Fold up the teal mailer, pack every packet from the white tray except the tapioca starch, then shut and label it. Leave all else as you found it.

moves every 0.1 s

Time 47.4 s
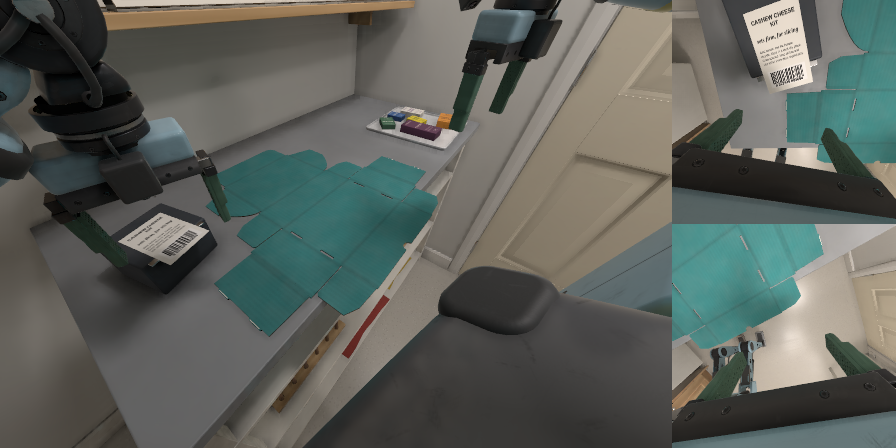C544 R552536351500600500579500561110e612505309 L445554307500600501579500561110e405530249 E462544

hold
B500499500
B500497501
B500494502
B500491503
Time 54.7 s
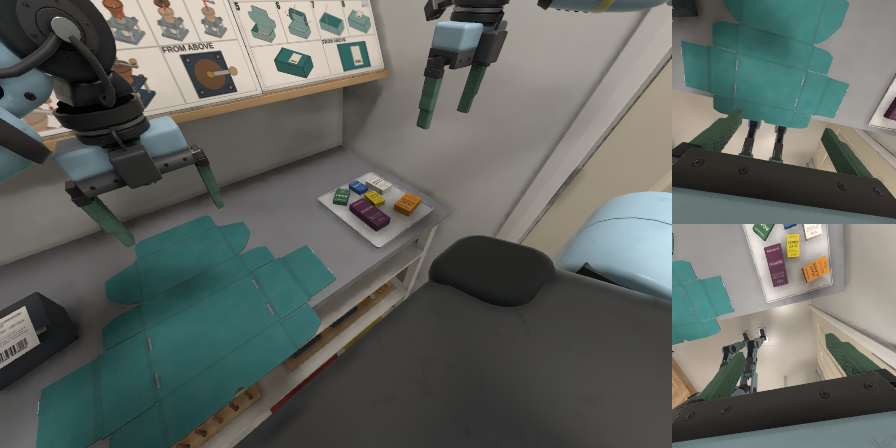C544 R544539363500600500579500561110e603502315 L439558318504600501579496561110e402530254 E462544

L513502500500500493500e499498499
L516502500501499491500e497499498
L519502500500499489500e498502499
L522500500500499487500e498502499
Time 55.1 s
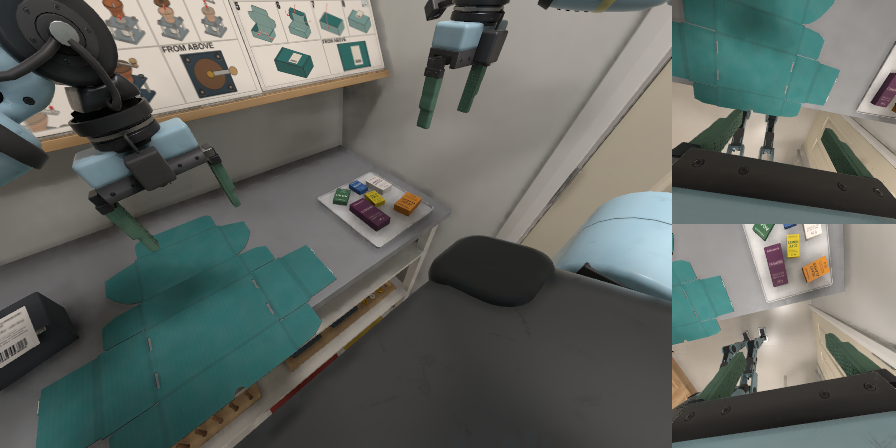C544 R544539362500600500579500561110e603502315 L446559318518598501577485562110e402530254 E462544

L525499500500498485500e497502498
L527498499499497483500e496503498
L530495499498497481500e497503498
L532492499497496480500e498503499
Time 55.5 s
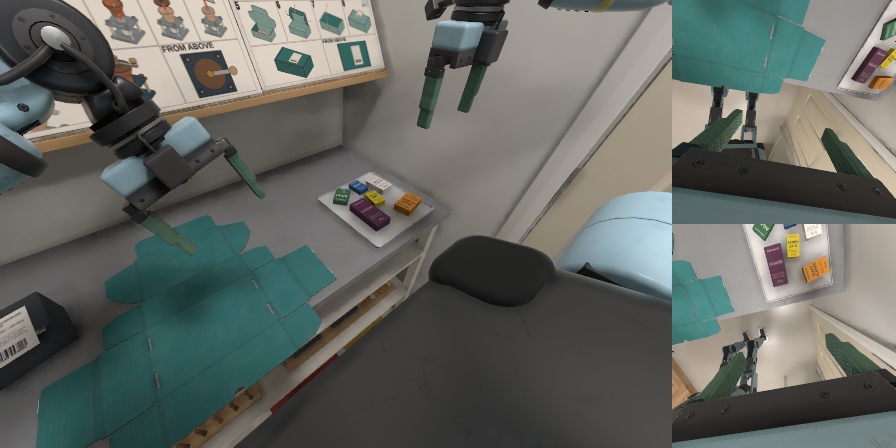C544 R544539362500600500579500561110e603502315 L459558318543590500568467565110e401531253 E462544

L533488499497494478500e496503498
L532487499495493476500e495505497
L532481500494492475500e496505498
L531476502493491474500e496504497
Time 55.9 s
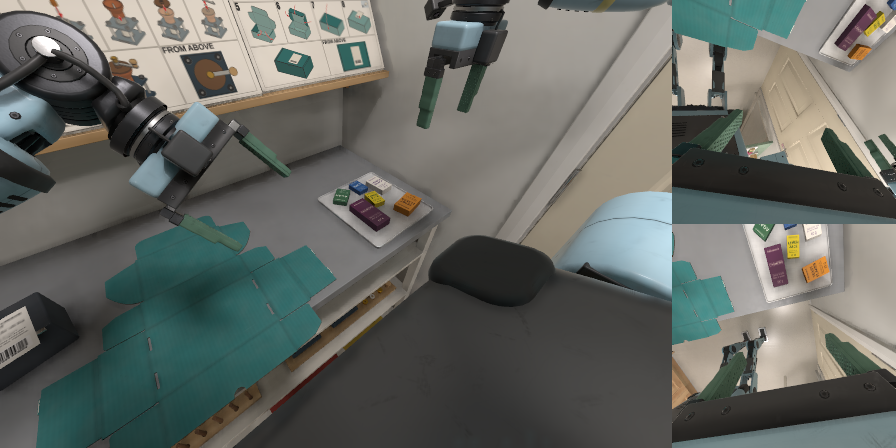C544 R544539363500600500579500561110e603501315 L473551318572570500546452575110e399532252 E462544

L528475504491489474500e495506497
L524469507489488473500e495504496
L519468509487487472500e494506495
L514466513486485472500e495506497
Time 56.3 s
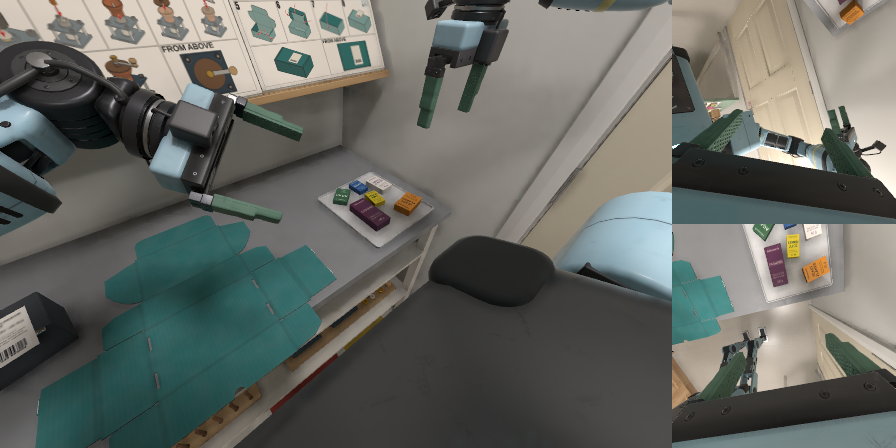C544 R544539362500600500579500561110e603502315 L483538321593536506511455589110e397534251 E462544

L508466517484484471500e494506496
L502467521482484471500e495506496
L495468525479483472500e495506496
L489470529478482472500e495505496
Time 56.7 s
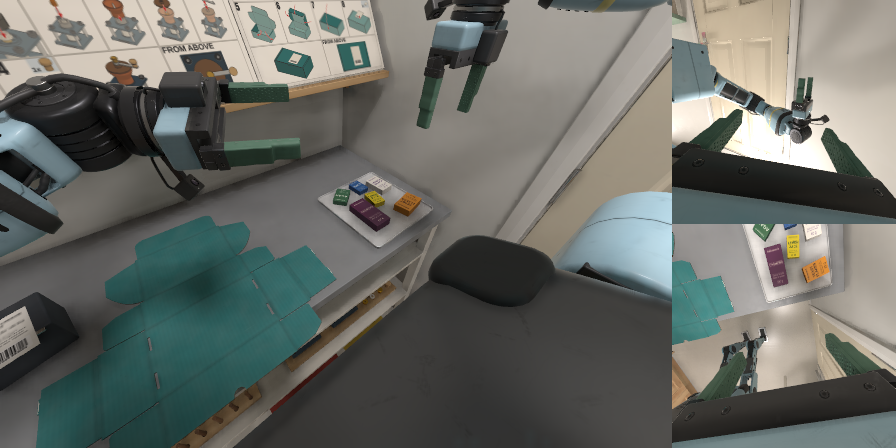C544 R544539363500600500579500561110e603501315 L483523331597500525475486596110e395536249 E462544

L482476532477482472500e494505495
L477479533476482474500e495502495
L472483533475482475500e495501495
L469488532475482475500e495499495
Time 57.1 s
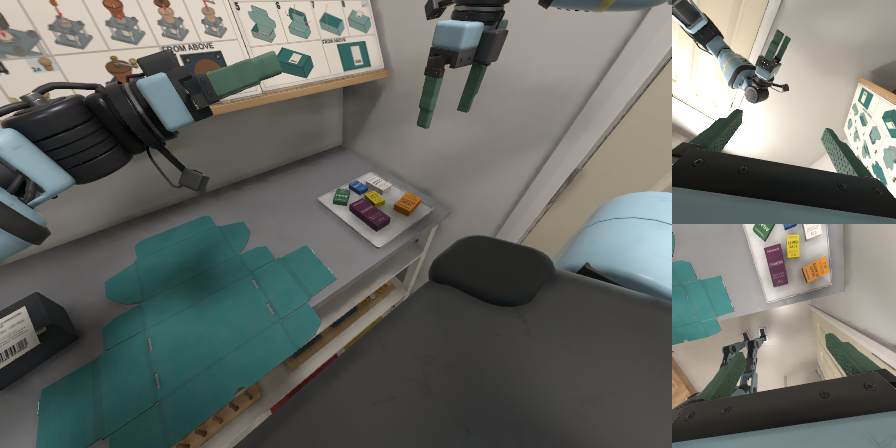C544 R544539362500600500579500561110e603501315 L472515345582480554454534582110e393537247 E462544

L467497531474482476500e495499495
L467504528473484478500e496498496
L467511525472485479500e496498495
L469519521471485480500
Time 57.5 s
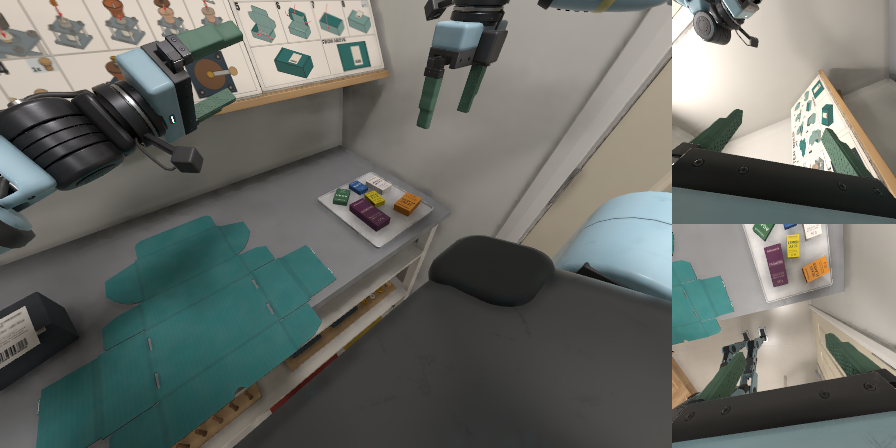C544 R544539363500600500579500561110e602502315 L458518357559485579457577547110e391536245 E462544

L472525516471486481500e496499495
L475531510470487482500e496499496
L478536505470489483500e496498496
L480539500469490484500e496498495
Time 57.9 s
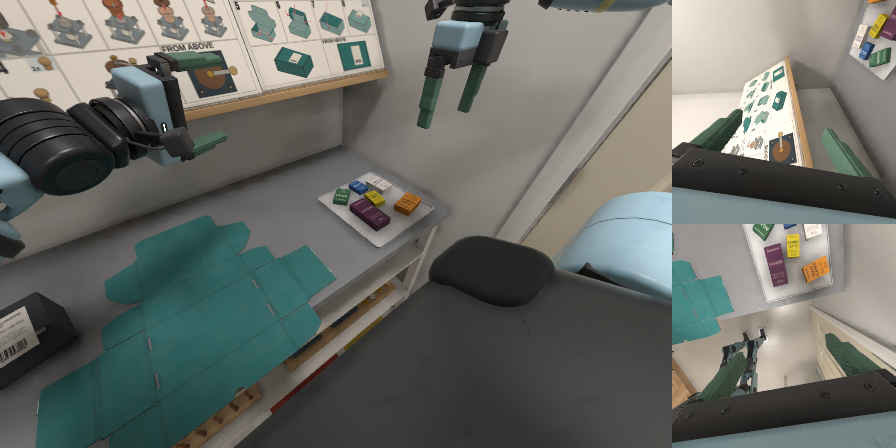C544 R544539362500600500579500561110e603501315 L447532361542510590477597500110e390535243 E462544

L480543495468490484500e496498495
L479549489467489485500
L476555484466487486500
L473556480466486486500
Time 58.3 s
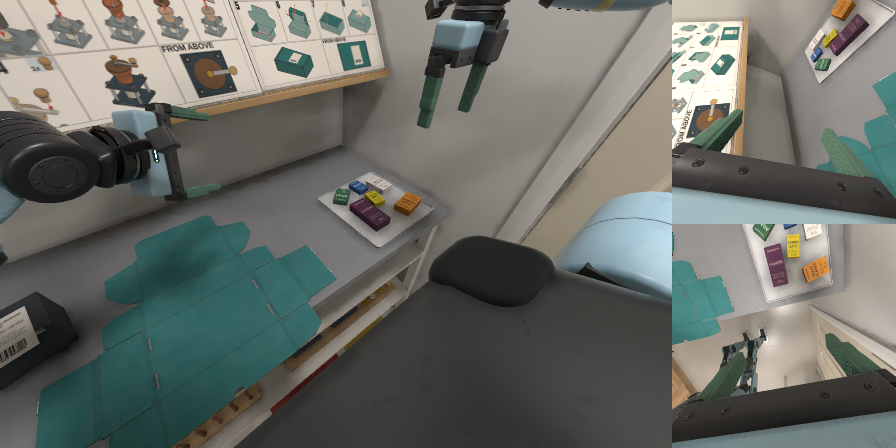C544 R544539362500600500579500561110e603501315 L438554355533546583503587451110e387535241 E462544

L471557476468486486500e494504493
L470555473469485488500
L471550470470485489500
L474547469472486490500
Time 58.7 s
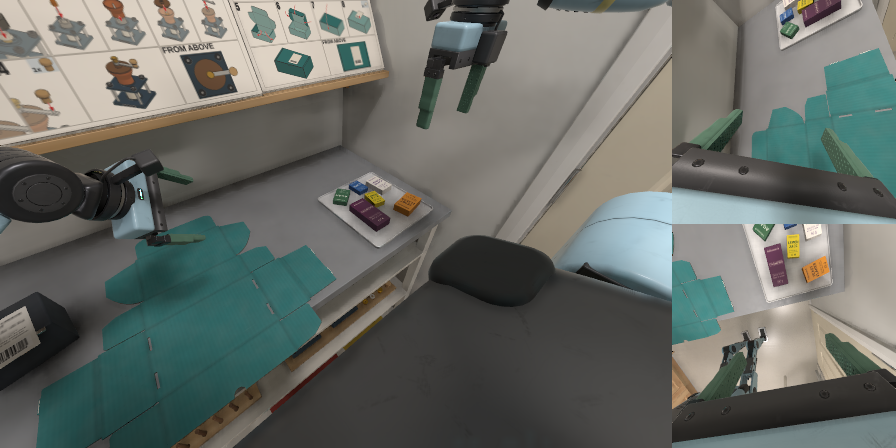C544 R544539363500600500579500561110e602502315 L425577343528574562531554422110e384538237 E462544

L477540469475487492500
L480535469477488493500
R500500500 L483530470479489494500
L486524473482490494500e496501494
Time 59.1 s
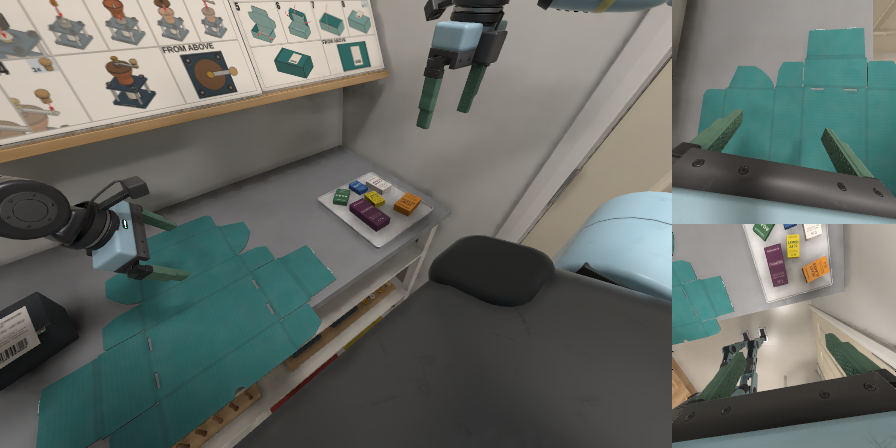C544 R544539363500600500579500561110e603502315 L417592330528588540550522416110e382541235 E462544

L489520476484491495500
L491516479487493496500
L494511483489495497500
L495509486492496498500
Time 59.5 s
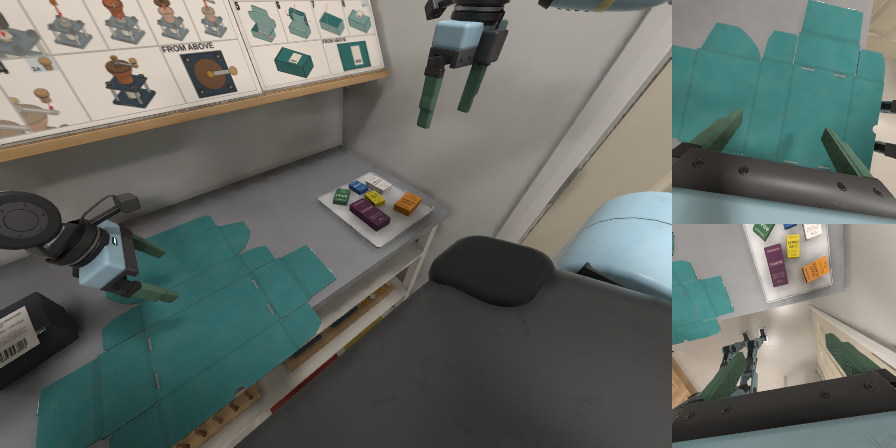C544 R544539362500600500579500561110e603501315 L413598322529592526559504419110e381542233 E462544

L497506491495497499500
L499503495497498499500
hold
hold
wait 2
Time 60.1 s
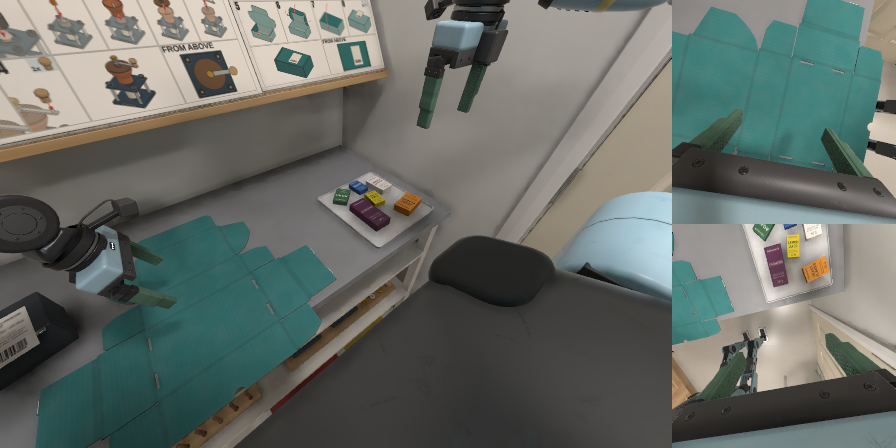C544 R544539362500600500579500561110e603501315 L412599320530593523561500421110e381542232 E462544

R502502501
R505505502500501501500
R507508502499502502500
R510512503499502502500e509510499 L500500500
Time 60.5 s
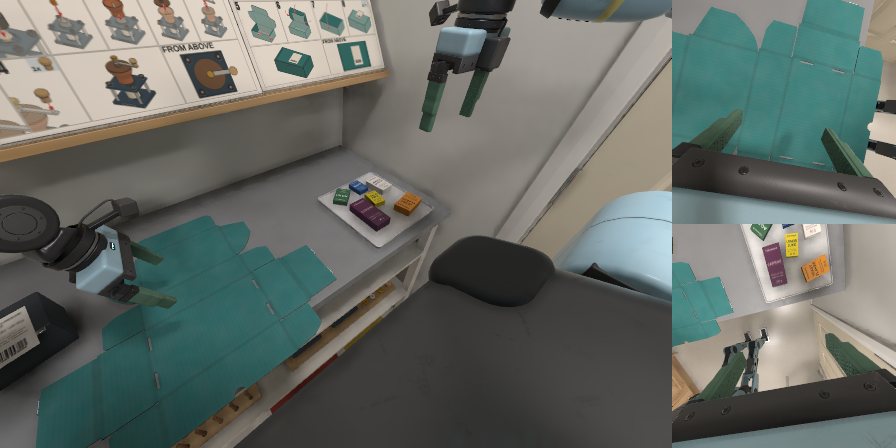C544 R546542363498600499580502560110e604504315 L412599320530593523561500421110e381542232 E462544

R511516503499502502500e511513498
R512520503499502503500e513519499
R512524503498503504500e514524501
R510527503497502505500e513527502
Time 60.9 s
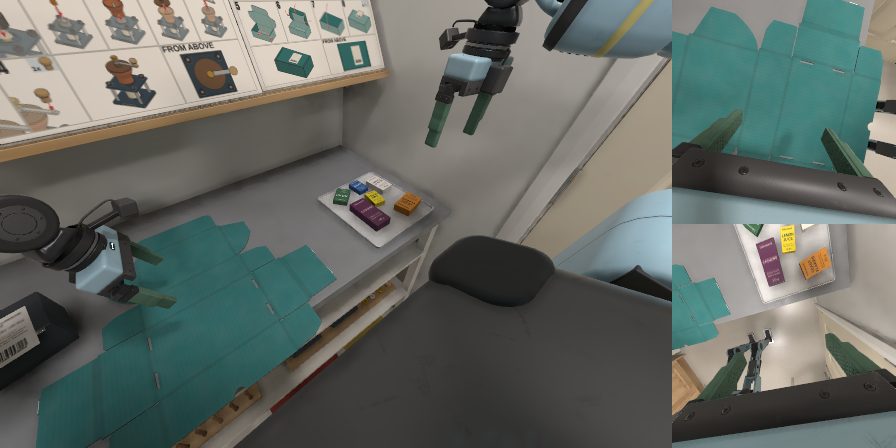C544 R551551364493600497582508557110e610512315 L412599320530593523561500421110e380542232 E462544

R506532502497501505500e512531503
R502537501497500505500e510535505
R496538499497499505500e508538506
R488541497497497505500e504540508
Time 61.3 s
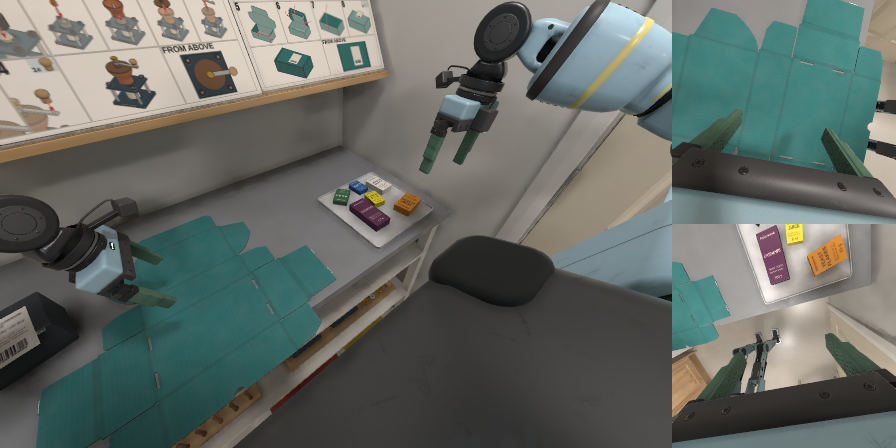C544 R551567364485599492581517557110e614527317 L412599320530593523561500421110e380542232 E462544

R480542495497496506500e498541511
R472541493497494506500
R463539490498491506500e486544517
R454537486498489507500e482542517
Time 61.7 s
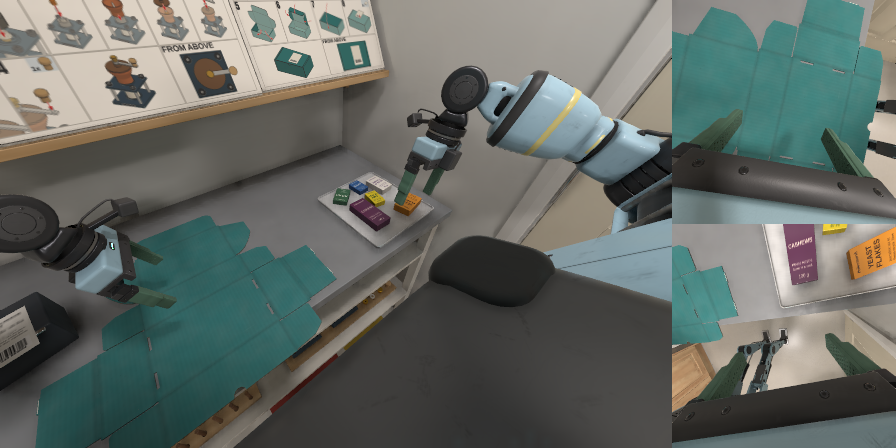C544 R537584361477596486572526564110e612546323 L412599320530593523561500421110e380542232 E462544

R445531483500487507500e474538520
R440527479501485506500e467535522
R435520475503483506500e461529523
R433515470504481506500e456523523
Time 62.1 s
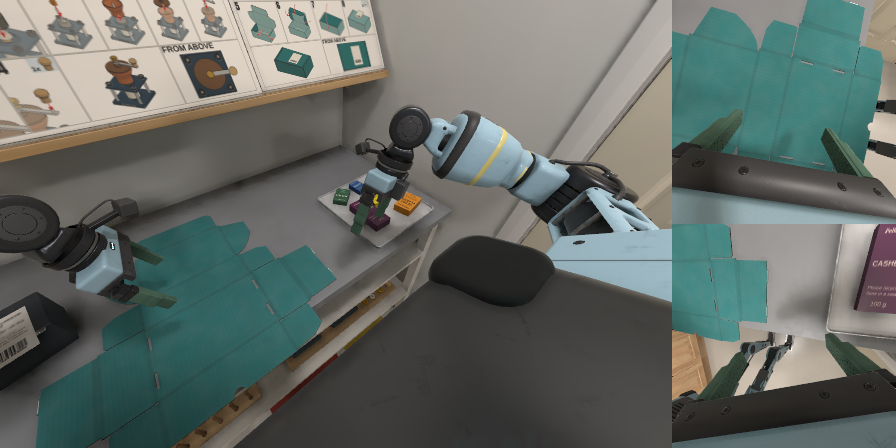C544 R511595351472594482552531580110e598561332 L412599320530593523561500421110e381542232 E462544

R433508466506480505500e452516523
R434503462508479505500e448510522
R437499458510479505500e446503519 L500500500
R443497456511479504500e446497517
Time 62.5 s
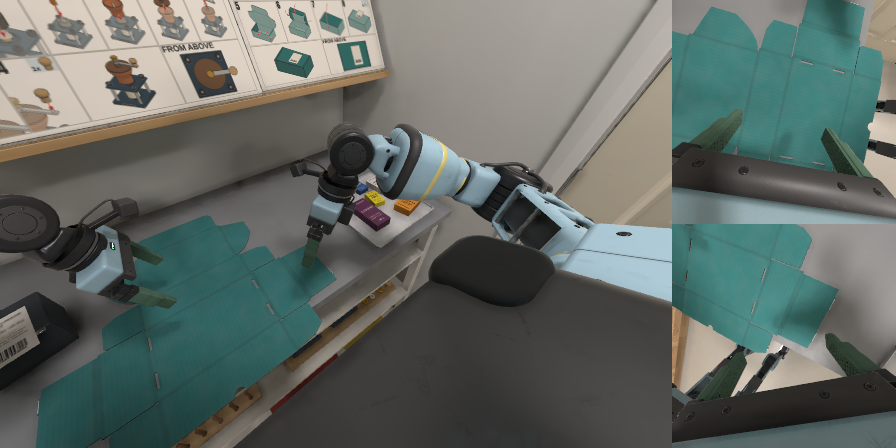C544 R483596334471595485522522595110e575566342 L412599320530593523561500421110e381542232 E462544

R448495455512478504500e446491514
R454495455513478503500e446486511
R462493456513479503500e449480507
R469495457514480502500e452478504
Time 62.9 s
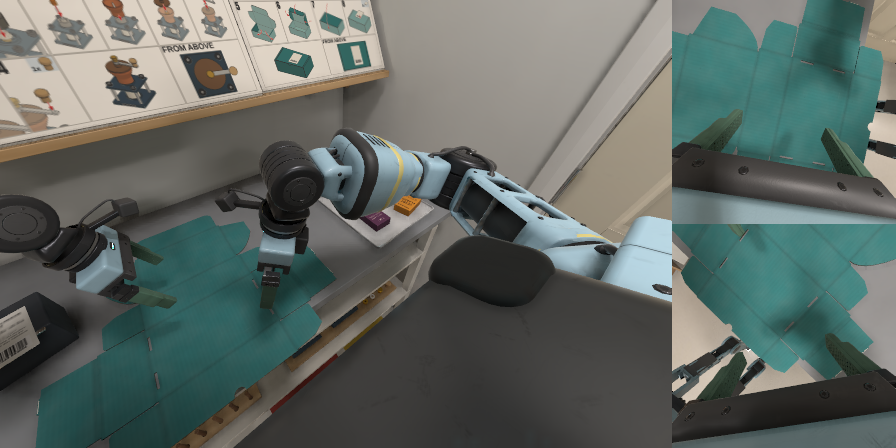C544 R464594315471596494489503599110e552560347 L412599320530593523561500421110e381542232 E462544

R475497461514481502500e456476501
R479498465514482502500e459475498
R484500469514483501500e462475495
R488500473513485501500e466474493
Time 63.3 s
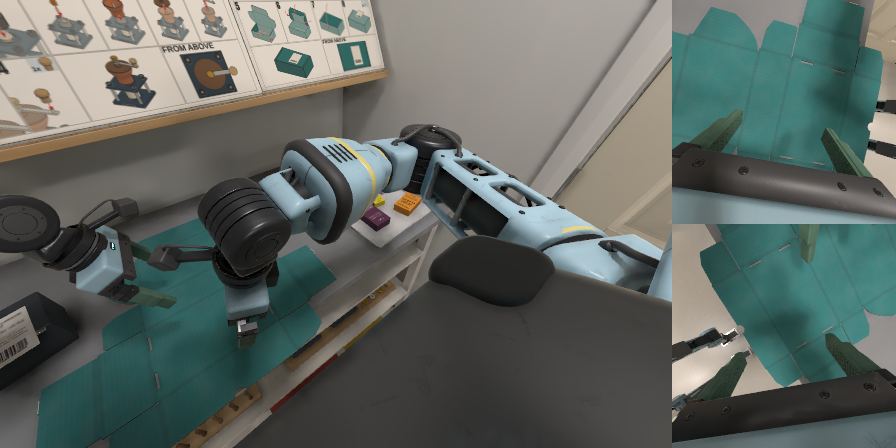C544 R456594300469595507464481591110e533549346 L412599320530593523561500421110e381542232 E462544

R492502477512486500500e471476493
R495503482511488500500e475479492
R496502485510490500500e479480492
R498502489508492500500e483483492
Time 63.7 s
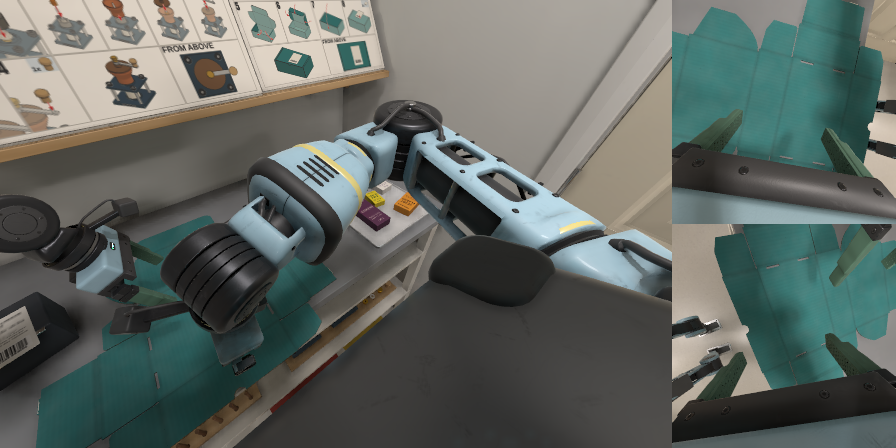C544 R454595293467593517449468580110e522540343 L412599320530593523561500421110e381542232 E462544

R499502492507493500500e487487494
R500502494505495500500e490492495
R500500497503497500500e494493496
R500501499502498499500
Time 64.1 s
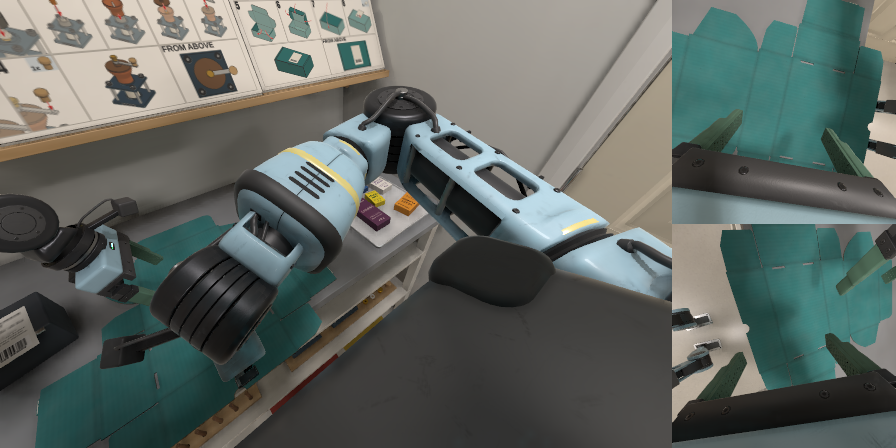C544 R454595291466592521444462574110e518535341 L413599320530593523561500421110e381542232 E462544

hold
R500500500500500500500
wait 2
E506500
E527500
